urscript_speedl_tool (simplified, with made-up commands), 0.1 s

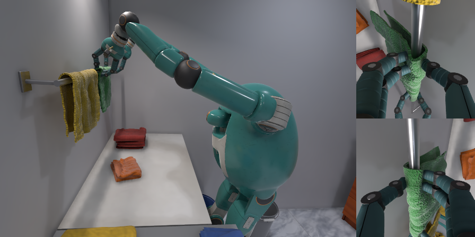R -344 69 1027, -56 81 -16, 81 58 10, 19, tips 0 -19 146, 12 18 147, -12 17 147. L -322 63 847, -59 76 28, -80 -59 -8, 13, tips 0 15 146, 12 -17 148, -12 -13 147. Base. Camera 1356, 2 29 96, 100 -6 0

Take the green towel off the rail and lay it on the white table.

right: speedl(in_tool([0.004, 0.006, -0.018, 0.00, 0.00, 0.00]), a=5)
right: rq_move(246)
right: set_thumb([0.000, 0.000, 0.000])
right: set_index([0.000, 0.000, 0.000])
right: set_middle([0.000, 0.000, 0.000])
left: speedl(in_tool([-0.014, 0.004, -0.009, 0.00, 0.00, 0.00]), a=5)
left: rq_move(254)
left: set_thumb([0.000, 0.000, 0.000])
left: set_index([0.000, 0.000, 0.000])
left: set_middle([0.000, 0.000, 0.000])
set_base([0.000, 0.000, 0.00])
